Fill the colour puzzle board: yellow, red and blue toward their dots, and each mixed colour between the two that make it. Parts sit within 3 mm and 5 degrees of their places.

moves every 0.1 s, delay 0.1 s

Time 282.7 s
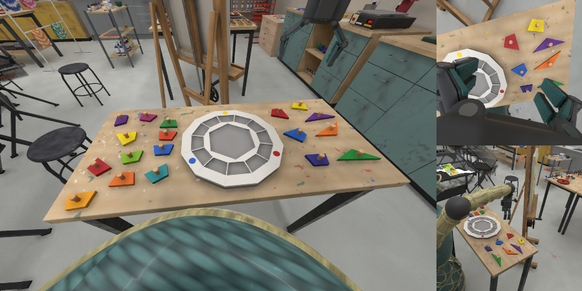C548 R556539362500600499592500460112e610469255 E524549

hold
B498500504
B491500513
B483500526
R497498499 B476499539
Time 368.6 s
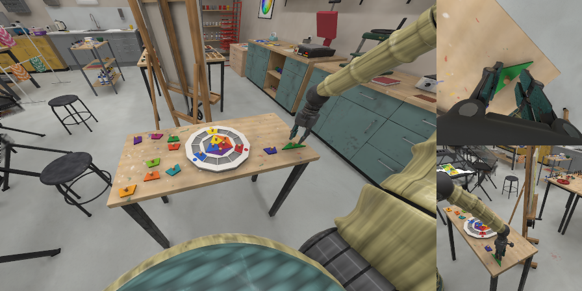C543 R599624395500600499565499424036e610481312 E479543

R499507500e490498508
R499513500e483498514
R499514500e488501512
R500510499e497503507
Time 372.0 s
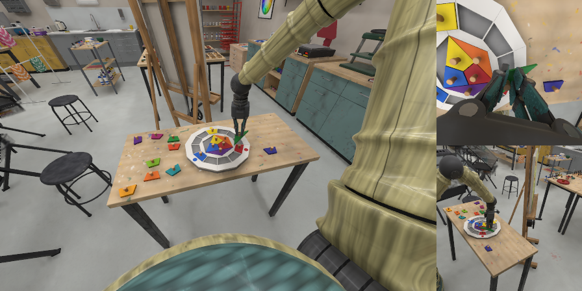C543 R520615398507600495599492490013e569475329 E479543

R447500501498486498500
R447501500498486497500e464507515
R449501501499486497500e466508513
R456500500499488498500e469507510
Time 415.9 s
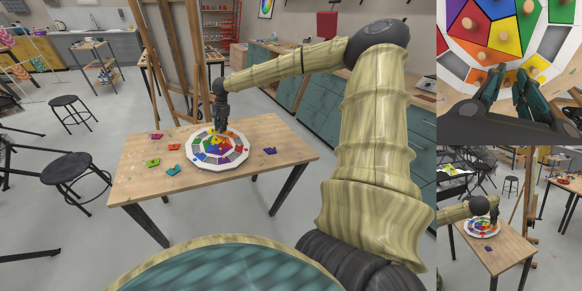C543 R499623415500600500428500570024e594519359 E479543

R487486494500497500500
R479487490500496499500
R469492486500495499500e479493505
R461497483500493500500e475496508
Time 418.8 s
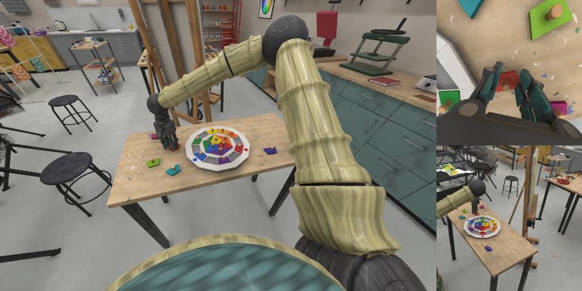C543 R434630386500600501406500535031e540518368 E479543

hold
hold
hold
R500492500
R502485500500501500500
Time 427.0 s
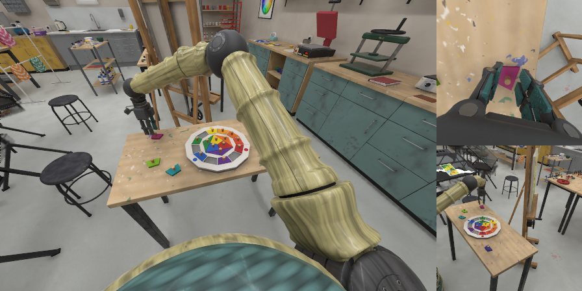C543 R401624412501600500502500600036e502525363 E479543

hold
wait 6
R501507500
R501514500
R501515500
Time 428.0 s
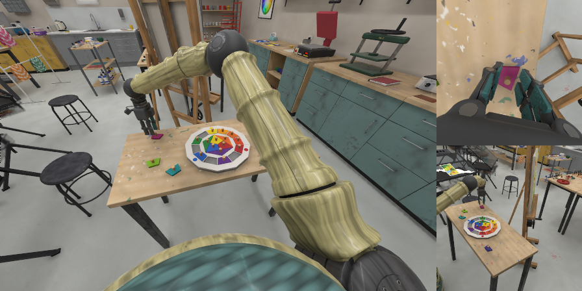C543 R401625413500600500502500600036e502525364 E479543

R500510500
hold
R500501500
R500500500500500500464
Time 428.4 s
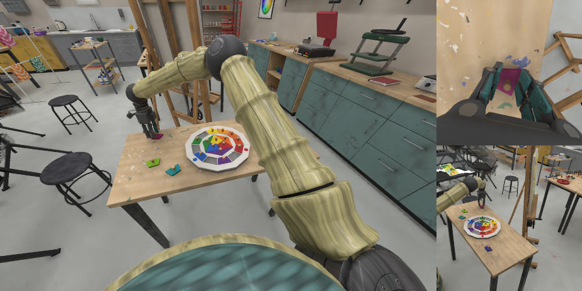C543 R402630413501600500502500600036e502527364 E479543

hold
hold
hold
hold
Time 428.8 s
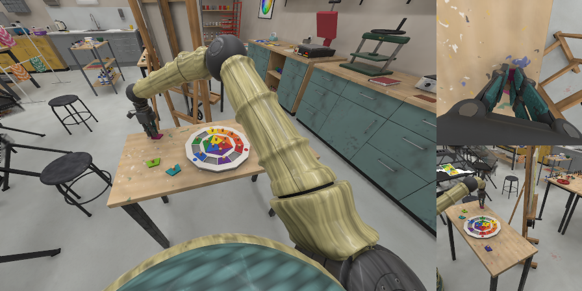C543 R402630413501600500502500600013e502527364 E479543

hold
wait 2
R502493499500501500500
R506485498500503500500e509491499
R513478496500507500500
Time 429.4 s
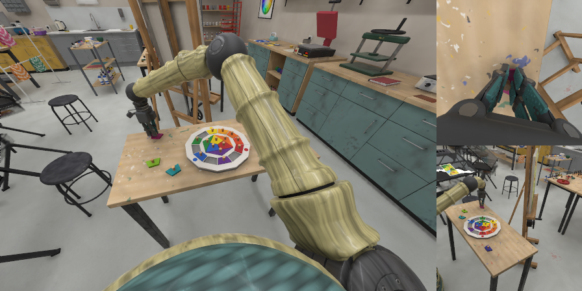C543 R402628412501600500503500600012e502526364 E479543

R521477493500512500500
R530477490500518500500
R539477488500523500500
R547483485500527499500e536463487
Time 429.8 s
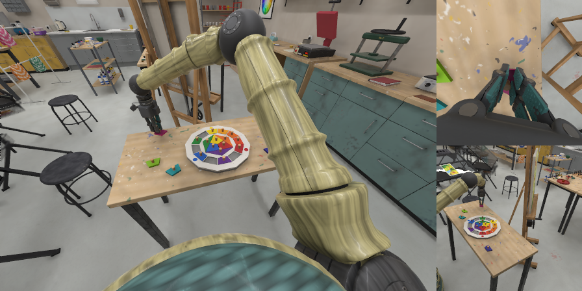C543 R413618409500600501526499597012e511515361 E479543

R552490483500530499500
R554496483500531499500
R555498482500532498500
R555499482501532497500
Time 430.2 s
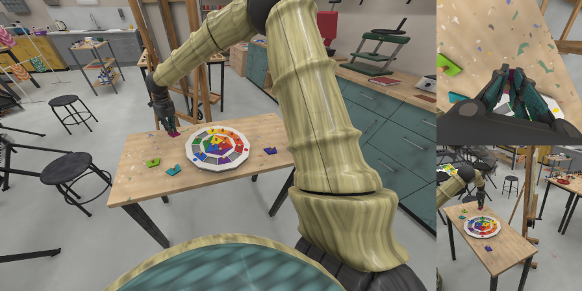C543 R436615402501600502566498575012e526499354 E479543

R556500482501532497500e522469475
R556500481501531497500e520472475
R556500481500531497500e515473473
R556499481500532496500e511474472
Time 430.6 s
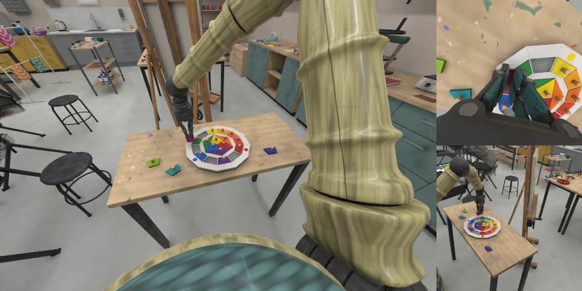C543 R461615393505600502593494536012e536484343 E479543

R556499480500532495500e509476472
R556500480500531494500e507479474
R556500480499531494500
R556500480498532494500
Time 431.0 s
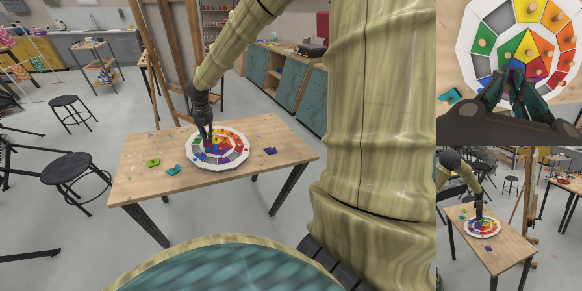C543 R486615385512599498599488488012e542474331 E479543

R555501480498532494500
R550503482497529494500e506491485
R543506484497524495500e507496492
R535510488497519496500
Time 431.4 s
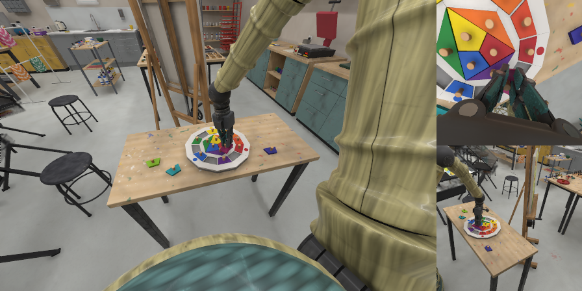C543 R509615376516598488582480447012e546467322 E479543

R526510491498515497500
R515511494499509498500
R507510497499504499500
R503508499
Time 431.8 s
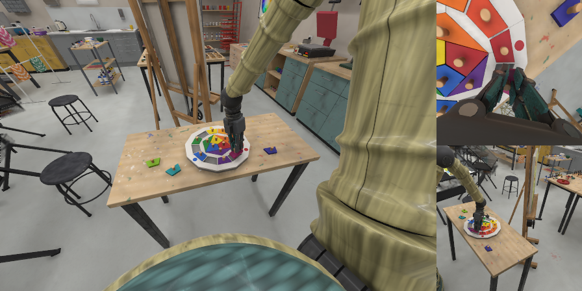C543 R518620373516597483570476433012e547467322 E479543

R501504500
hold
R499500499
hold
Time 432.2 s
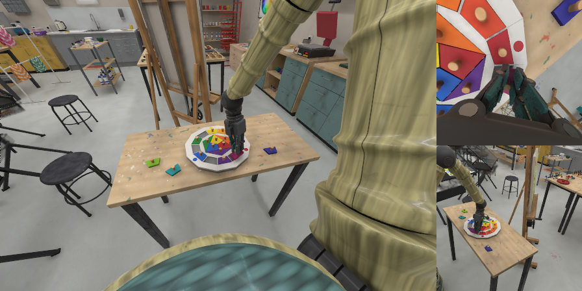C543 R519622373517597482569476432012e546468323 E479543

hold
R500500500
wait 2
R499503501
R498506502500501500500
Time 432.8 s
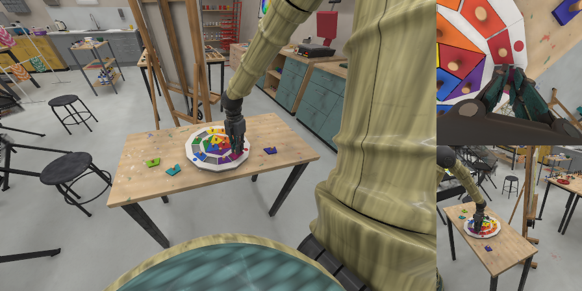C543 R519622373517597482569476432012e546468323 E479543

R496507503
R496505503
R497503503501500501500
R497501502502500502500
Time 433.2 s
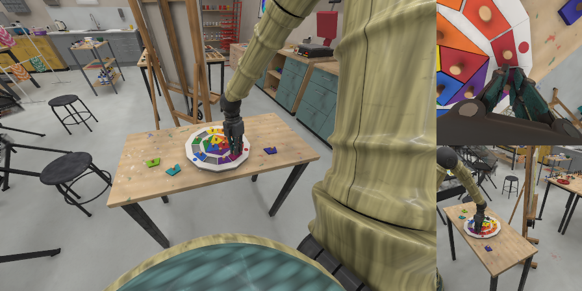C543 R518625374516597482569476432012e544470326 E479543

R498501501503500503500
R500501500505500504500
R501501499507500506500
R501501498508500508500e521495492
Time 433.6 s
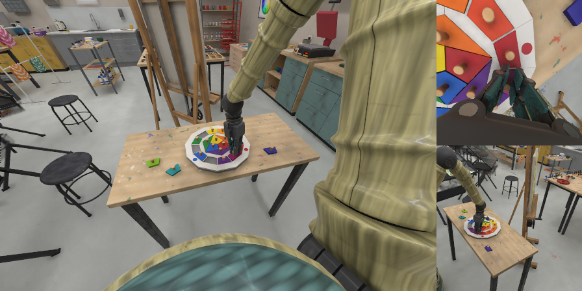C543 R517626374511599488570484430012e546469325 E479543

R502502498508500508500
R502502498507500507500
R501502499504500504500
R500501499
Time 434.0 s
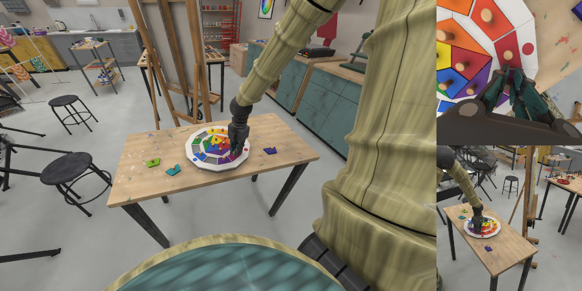C543 R518626373500600499571500429012e554467321 E479543

hold
hold
R500501500500500500511
hold
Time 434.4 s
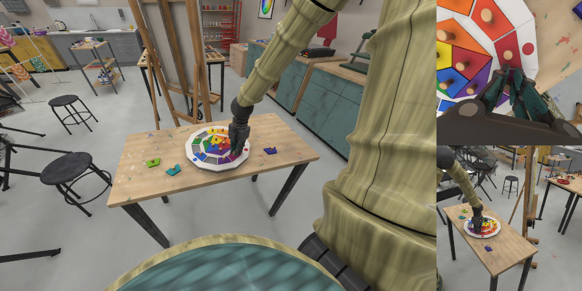C543 R518626373499600500571500430012e554467321 E479543

hold
hold
R500496499
R500490499
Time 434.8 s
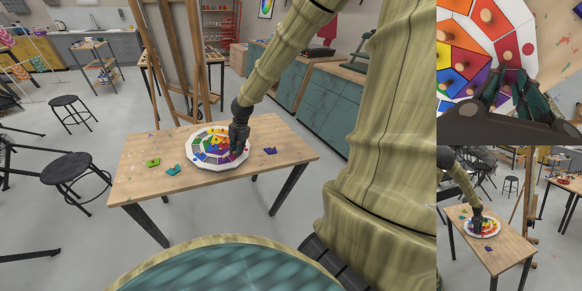C543 R518627373499600500571500430024e555467321 E479543

R502486500
R507485502
R515486504500500500512
R523486506
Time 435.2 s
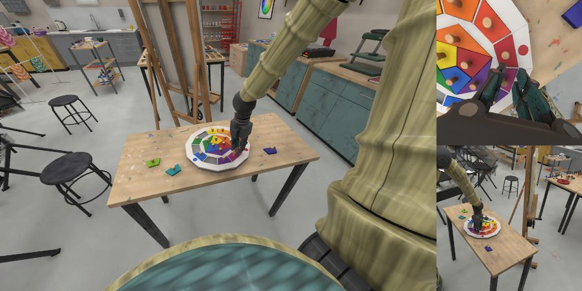C543 R521621374499600500571500430024e558465317 E479543

R533489508e531500492
R543495511e535504495
R551502513e534507498
R555505514e534509499
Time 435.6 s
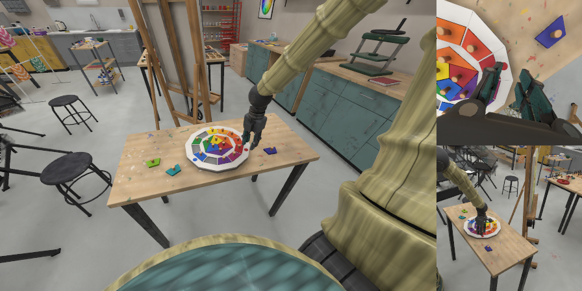C543 R537617378498600500571501430036e571465313 E479543

R554507514500500499500e532511501
R550509512e527511502
R542510511e521510504
R531510508e515508505
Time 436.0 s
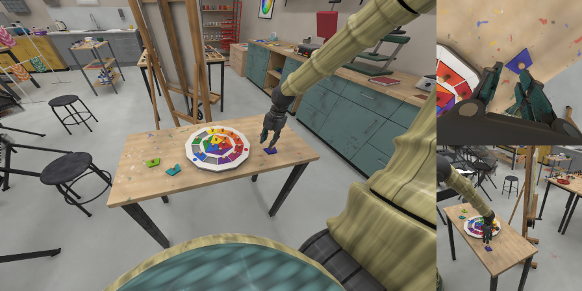C543 R559621384498600499571501430036e587470313 E479543

R522508506e508506505
R512505503e503504503
R505502501e500501502
Re498500501
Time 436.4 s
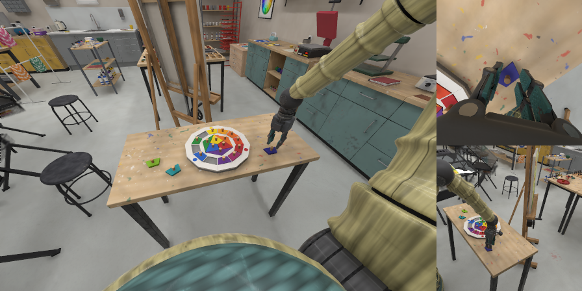C543 R568624386499600499571500430036e593473314 E479543

R500500500500500499500
hold
hold
hold
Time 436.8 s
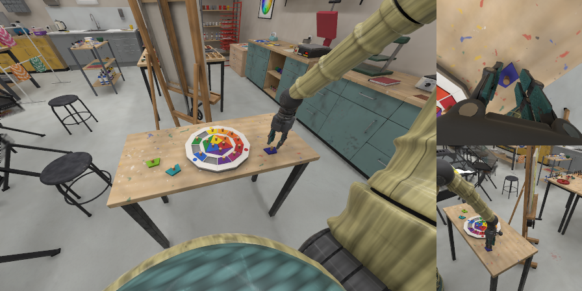C543 R568624386499600499571500430036e592473315 E479543

hold
hold
R499499500
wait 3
R499507500
R498514499e499506510
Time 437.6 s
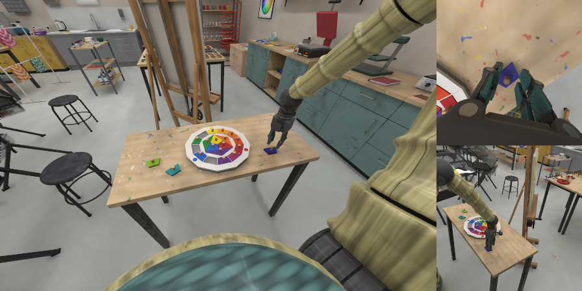C543 R568624386499600499571500430036e592473315 E479543

R499515500e499506510
R500510500e499504508
R500504499e499502504
R499501499e500500501
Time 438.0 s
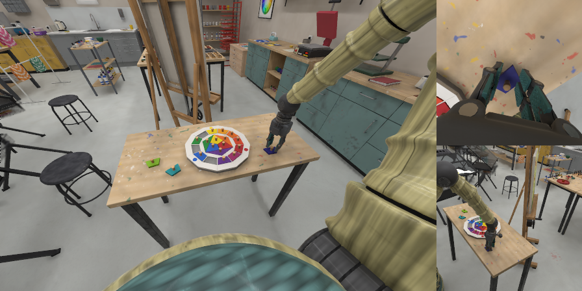C543 R568630386500600499571500430036e591475319 E479543

hold
R500500500500500500464
hold
hold
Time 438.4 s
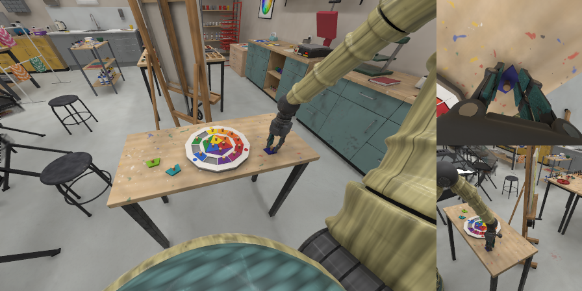C543 R568630386500600499571500430021e591475319 E479543

hold
hold
hold
R498492499500499500500
R495484499500497500500
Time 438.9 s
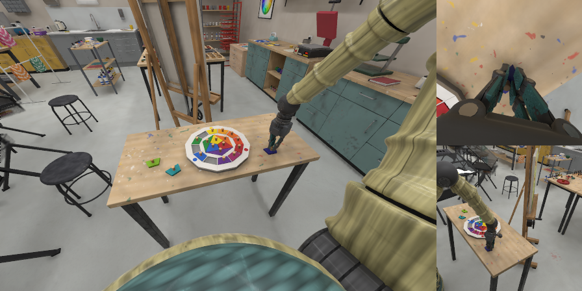C543 R568630386500600499571500430012e591475319 E479543

R490479498500492500500
R485477497500487500500e507494484
R479477495500482500500e509495485
R473477494500477500500e510497487
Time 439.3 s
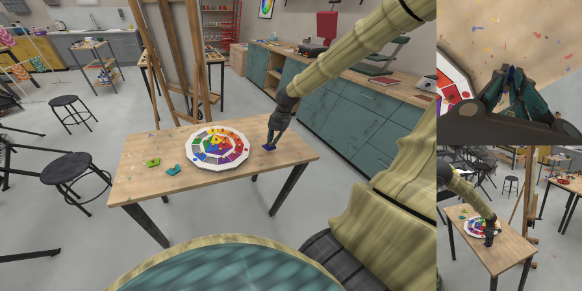C543 R563621385500600500581500441012e593472313 E479543

R467483493501472500500e510501493
R464491492501469501500e510506500
R463497491500467501500e510508506
R462499491500467501500e511511510
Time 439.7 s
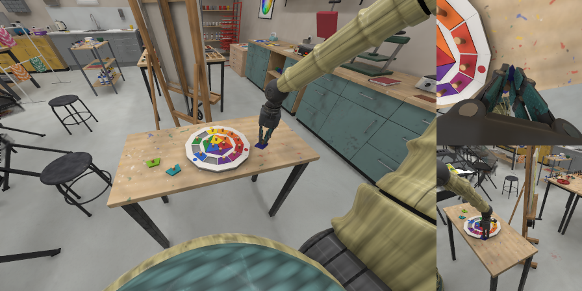C543 R548614382499600501598501482012e596472310 E479543

R462500490501468502500
R463500490501468503500
R463500489500468503500e512515515
R463500489500468503500e512518518
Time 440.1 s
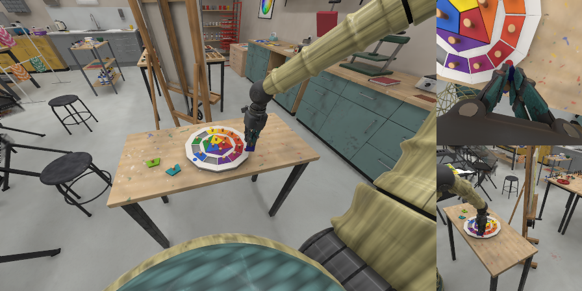C543 R531614378497600501595503532012e599476315 E479543

R463500489500468504500
R463500488499468504500
R464500487499467504500
R464500487498467504500e505523524
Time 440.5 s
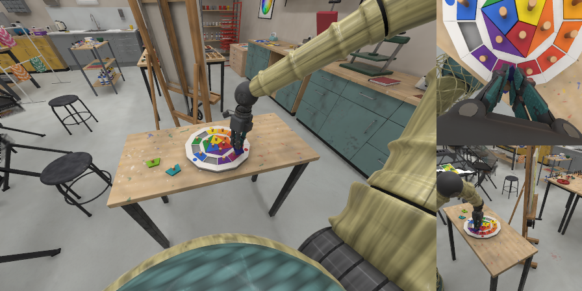C543 R515614372493600498567507574012e602483323 E479543

R465500488497468504500e502524526
R465500488497468505500e497522527
R465500487496468505500e493521528
R466500487496469504500e488520528
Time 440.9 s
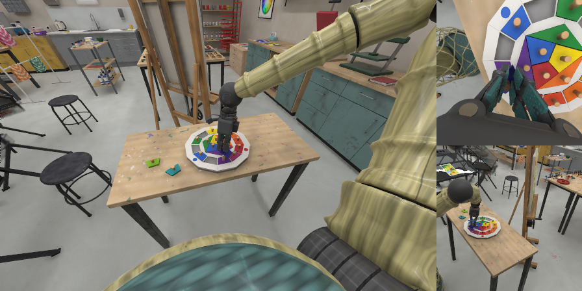C543 R500614367490599489523513597012e601492334 E479543

R469501489496472503500e485519526
R473501491496475502500
R479504492496480502500
R484507494497486502500
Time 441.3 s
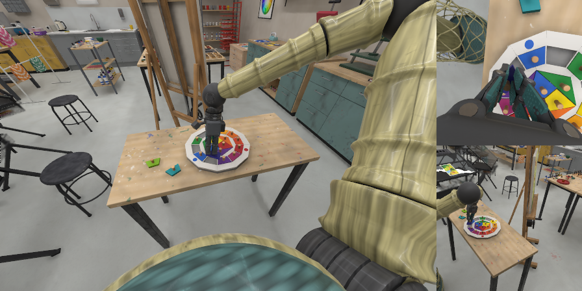C543 R487614362493598480481518596012e594500345 E479543

R491509497498492501500
R496510498499496500500
R498510499500498500500
R499510499
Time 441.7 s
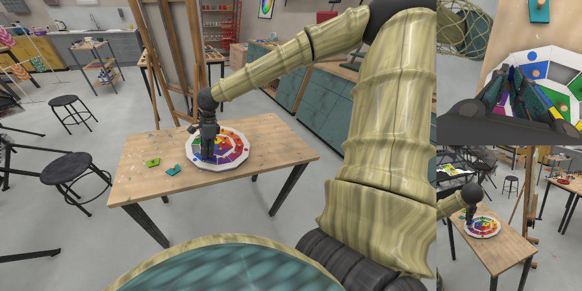C543 R484619361495597477470521593012e589503350 E479543

R500507500
R500504500
hold
hold
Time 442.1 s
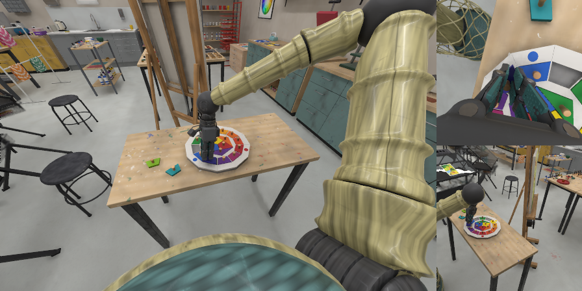C543 R483621361495597477469521593012e587504352 E479543

hold
R500503501
R500506502
R501507504
R501505504
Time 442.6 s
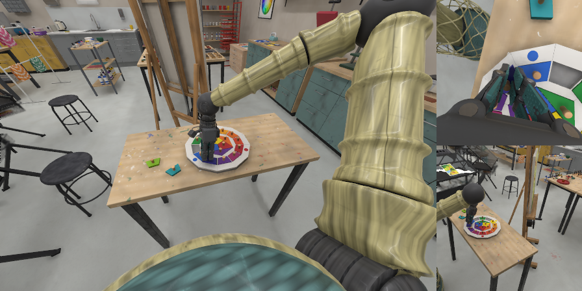C543 R484623361495597477469521593012e587504352 E479543

R501503504
R501502504502500499500e500501501
R500501502504500499500
R499501499506500498500
